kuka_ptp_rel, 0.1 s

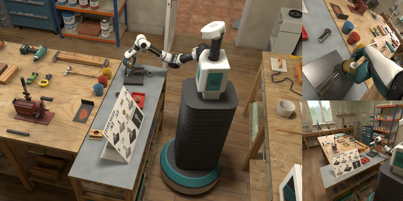R joints 34 31 96 44 -93 -15, 550 -360 137, -1 0 -100, 92 39 -1, 41, tips 14 19 124, 24 76 125, 6 75 125, -10 40 62, -21 39 56. Torso joints 371. Base. Camera 439 1469 1607, -3 -70 -72, -100 1 2

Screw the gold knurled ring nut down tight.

PTP_REL {A1 0.05, A2 -3.65, A3 0.43, A4 -9.97, A5 -1.33, A6 8.29}
GRIP(26.5)
SET_thumb({thumb_x -1.0, thumb_y -4.1, thumb_z 1.1})
SET_index({index_x 0.0, index_y 1.8, index_z 1.0})
SET_middle({middle_x 0.8, middle_y 2.8, middle_z 1.0})
SET_little({little_x 0.2, little_y 1.0, little_z -0.8})
